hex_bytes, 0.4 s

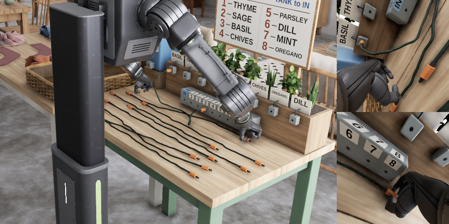R 340 826 1667, -4 100 8, 86 0 51, 3, tips 15 27 89, 16 49 90, 6 36 60, -8 34 53, -18 33 48. L -92 794 2061, -24 92 32, -80 0 -60, 9, tips 14 -24 91, 15 -55 92, 5 -36 63, -8 -33 56, -18 -32 50. Base. Camera 826, 2 39 92, 100 -4 0

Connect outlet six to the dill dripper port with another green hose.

6848447CC800800800FFF80581E7FE8047DA7FA8018017D98018007DF8098097E67FD800803800800800E3F800800800800800800800800800800800800800800800800800800
